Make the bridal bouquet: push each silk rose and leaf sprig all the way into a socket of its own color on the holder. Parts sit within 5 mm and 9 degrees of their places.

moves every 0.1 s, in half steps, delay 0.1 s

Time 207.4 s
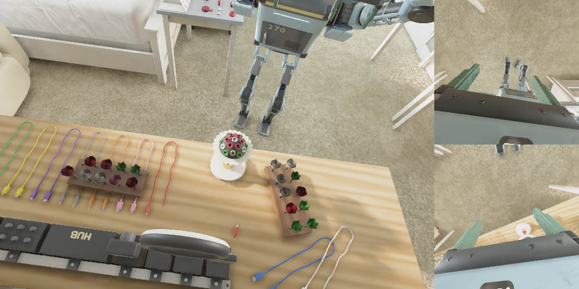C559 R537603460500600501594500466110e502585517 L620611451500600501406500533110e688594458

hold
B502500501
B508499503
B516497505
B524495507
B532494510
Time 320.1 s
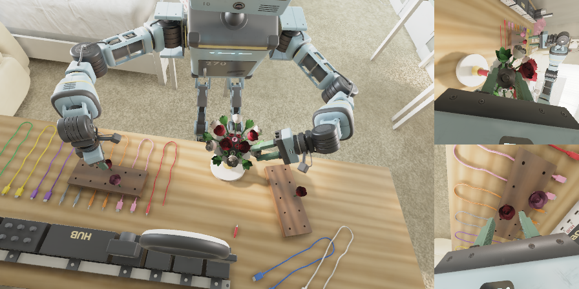C559 R404690344497600505541506409052e392640417 L537663341414551502452418532036e623652405

R500536500
R499540502502500501500
R499534502
R499524502
R499514502500500500480 L500500500500500500517
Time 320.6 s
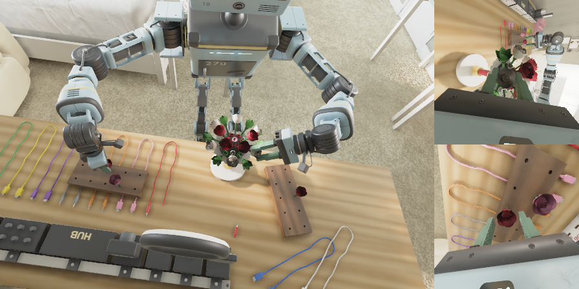C559 R404698344497600507541507409052e393643417 L537663341414551503452418532036e623652405

hold
hold
R500500500
R500496500 L501498498
R501480498500500500495 L513486488
R501458496 L531476477499500497500
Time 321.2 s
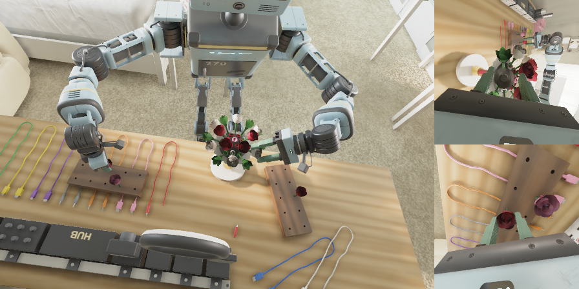C559 R404699345497600507541508409036e392644417 L537663341414551503452418532053e622652405

R505436498 L554484468493500489500
R511420500 L572504464486500478500
R525404502 L585526462478500465500
R537398509498502499500 L592538462473500457500e514464507
R554400517492504497500e503456503 L592546462472502452500
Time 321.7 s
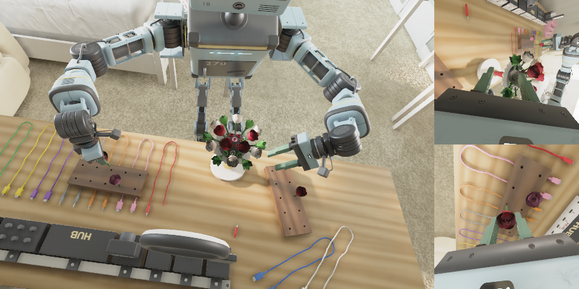C559 R407680344497600507541507409036e394637416 L552662333423564497440430540053e622646404

R566406523489506494500 L591550464474504448500
R577414527487506493500 L588556467476506447500
R586424532486508493500 L583560468477506450500
R594434535486508493500 L571560472482506455500
R597440538486508491500 L556558479488504466500
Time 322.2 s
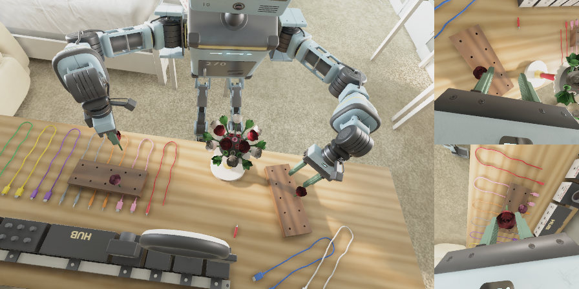C559 R425656350501600496536496407036e394628418 L576677323459589481420475555053e624641406

R599448539486508491500 L534552488494502481500
R603452538486508491500 L519544494496502492500
R607458540486508491500e517470493 L508526496
R607462540484508490500
R607468540484506490500
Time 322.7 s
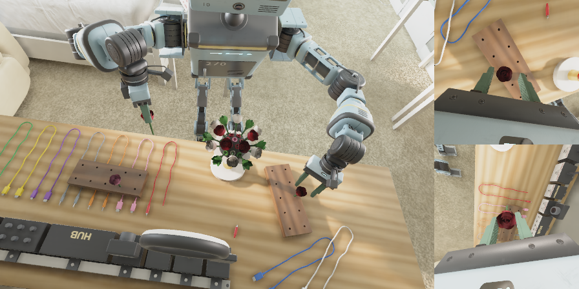C559 R453642361507598482528480406036e397621417 L586689320473593476419492558053e625644406

R609474538486506491500
R612480537487508489500
R615484536487508489500e550464477
R615492534487506489500
R612502531486506491500
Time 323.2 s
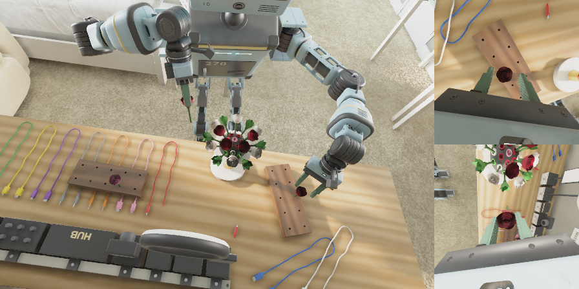C559 R483635371513594467519465408036e408613411 L585689320473593476419492558053e625644406

R605516520488506492500
R596528510490504492500 L500500500
R575540499
R553548489497500497500e539508480
R531546483
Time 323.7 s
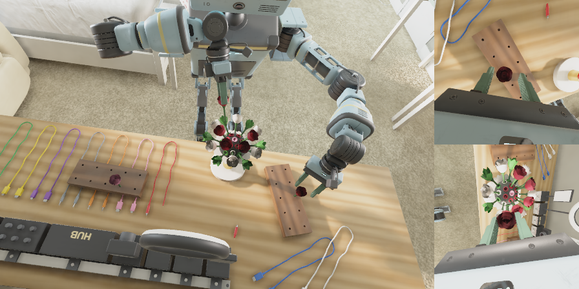C559 R510640375516589458512456411036e426609403 L585689320473593476419492558053e625644406

R515536486
R505520491
hold
hold
R500500500
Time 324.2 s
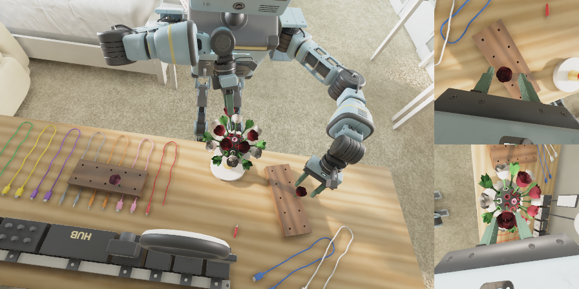C559 R514648372517589457512455412036e429612400 L585689320473593476419492558053e625644406

hold
R499504496502502501500
R500508494504502501500
R500510494
R501510496
R501510496
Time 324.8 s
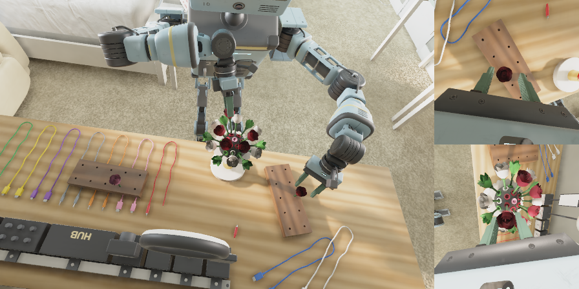C559 R514649371516589458511456411036e430612399 L585689320473593476419492558053e625644406

R501510496
R502510494
R504510495
R503510497
R501510496
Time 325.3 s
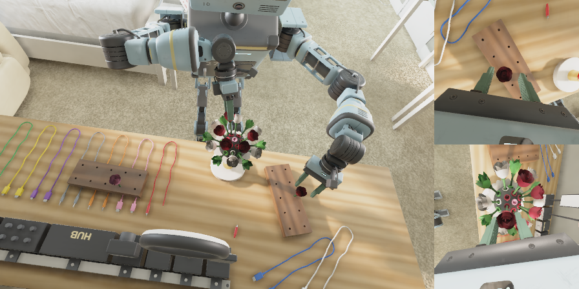C559 R515652370516589458511456411036e430614399 L585689320473593476419492558053e625644406

R501510496
R502510494498500499500
R502510494
R501510496
R501510496
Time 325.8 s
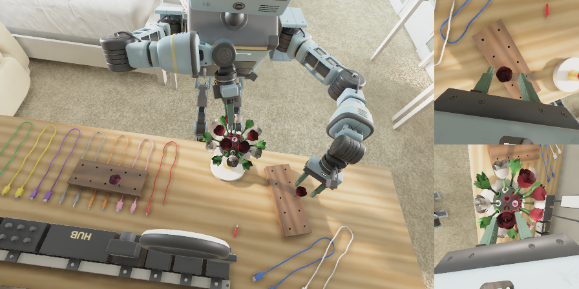C559 R515655368517589457511455411036e430615398 L585689320473593476419492558053e625644406

R502510494
R502510494
R501510496
R500500500
hold
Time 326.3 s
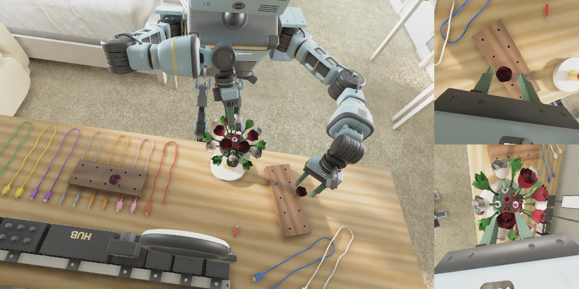C559 R516657368517589457511455411036e430616397 L585689320473593476419492558053e625644406

hold
hold
hold
hold
L501518498
L501536498
